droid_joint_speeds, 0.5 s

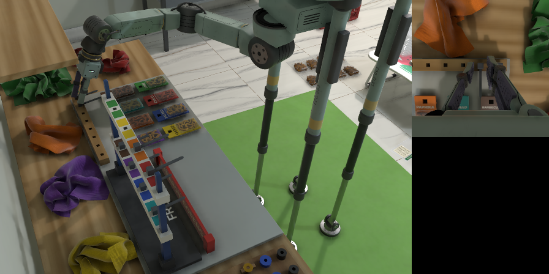R joints 73 85 -78 93 -102 79 17, 810 -245 842, 41 2 -91, 3 -100 0, 26. Torso joints 600. Base. Camera 915 1002 1742, -31 -67 -68, -91 42 0

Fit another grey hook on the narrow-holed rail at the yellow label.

[0.01, -0.06, -0.03, 0.01, -0.05, -0.03, 0.00, 1.00, 0.000, 0.000, 0.000, 0.000]
